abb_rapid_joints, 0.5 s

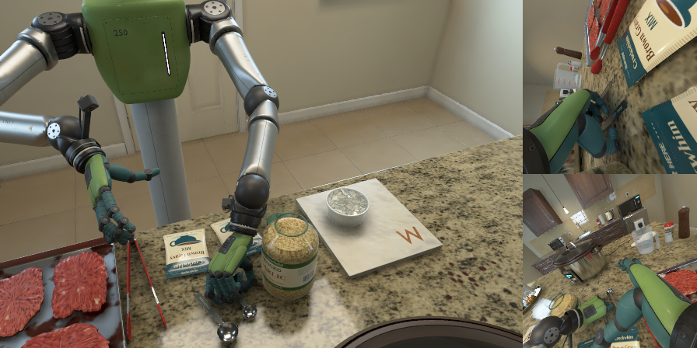R joints 75 37 -75 93 38 -35 116, 701 -31 216, 30 84 -46, 94 -33 1, 96, tips 16 -36 106, 21 130 107, 4 130 108, -13 131 104, -31 125 83. L joints 67 12 -62 40 72 -40 -64, 800 101 0, 49 18 -85, -35 94 0, 17, tips 17 -24 107, 17 -69 108, 6 -44 74, -10 -40 66, -22 -39 59. Camera 1279 10 693, -76 23 -61, 29 96 0
T_ROB_R: MoveAbsJ [74.5,36.9,-75.4,92.9,37.8,-35.4,116.0], vmax, fine, tool0;
T_ROB_R: g_MoveTo 96.0;
T_ROB_R: Set_thumb [15.5,-36.4,106.0];
T_ROB_R: Set_index [21.1,129.6,107.2];
T_ROB_R: Set_middle [3.8,130.5,107.7];
T_ROB_R: Set_ring [-12.7,131.1,104.0];
T_ROB_R: Set_little [-30.9,125.0,83.2];
T_ROB_L: MoveAbsJ [66.6,12.1,-61.7,39.7,71.9,-40.3,-64.1], vmax, fine, tool0;
T_ROB_L: g_MoveTo 17.3;
T_ROB_L: Set_thumb [17.0,-24.4,106.6];
T_ROB_L: Set_index [17.1,-69.5,107.7];
T_ROB_L: Set_middle [6.4,-44.0,73.7];
T_ROB_L: Set_ring [-9.8,-39.9,65.9];
T_ROB_L: Set_little [-21.7,-38.8,59.3];

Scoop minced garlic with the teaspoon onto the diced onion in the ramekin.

T_ROB_R: MoveAbsJ [74.5,36.9,-75.4,92.8,37.8,-35.3,116.0], vmax, fine, tool0;
T_ROB_R: Set_thumb [15.4,-36.6,105.9];
T_ROB_R: Set_index [21.0,129.8,107.7];
T_ROB_R: Set_middle [3.8,129.7,108.4];
T_ROB_R: Set_ring [-12.6,131.1,104.0];
T_ROB_R: Set_little [-30.9,125.6,83.6];
T_ROB_L: MoveAbsJ [66.4,11.8,-61.5,38.9,72.2,-40.0,-64.8], vmax, fine, tool0;
T_ROB_L: g_MoveTo 8.3;
T_ROB_L: Set_thumb [17.0,-29.4,106.6];
T_ROB_L: Set_index [18.4,-60.8,107.6];
T_ROB_L: Set_middle [6.5,-44.1,73.8];
T_ROB_L: Set_ring [-9.8,-39.8,65.9];
T_ROB_L: Set_little [-21.5,-38.8,59.3];
